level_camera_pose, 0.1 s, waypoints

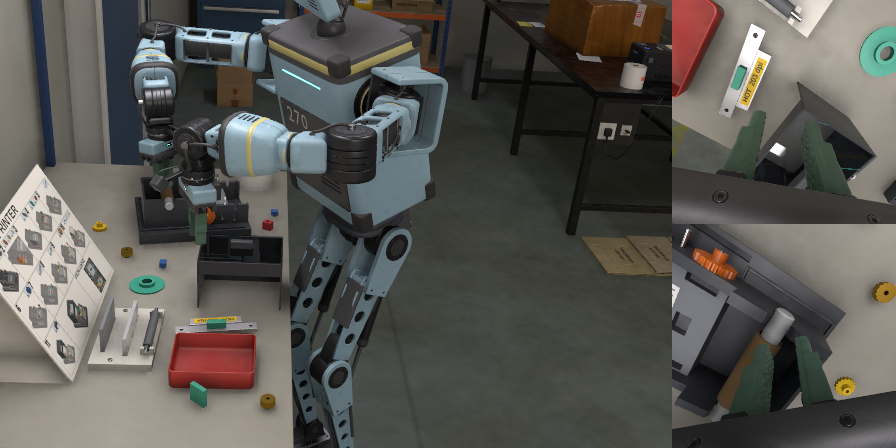R -370 814 1839, 5 100 -2, -49 0 -87, 21. L -231 763 1478, 1 100 0, -42 0 91, 32. Base. Camera 959, 3 44 90, 100 -7 0
R408704710505600498451500413021 L442691619501600500458500591032 B500500500

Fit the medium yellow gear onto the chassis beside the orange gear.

R401704712509599486416500445021 L442691619501600501459500591032
